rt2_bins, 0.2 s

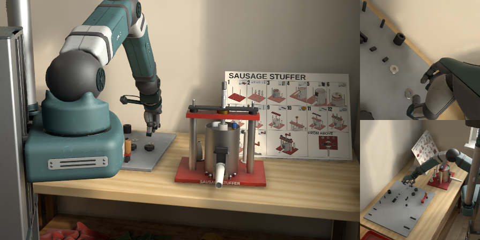R 312 650 893, 0 0 -100, 38 92 0, 19, tips 17 23 106, 17 71 108, 6 43 74. Base. Camera 63 -1047 1391, 19 95 -25, 98 -20 1

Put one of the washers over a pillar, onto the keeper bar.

0 126 129 111 128 128 128 204 128 128 128 128 128 128 128 128 128 128 128 128
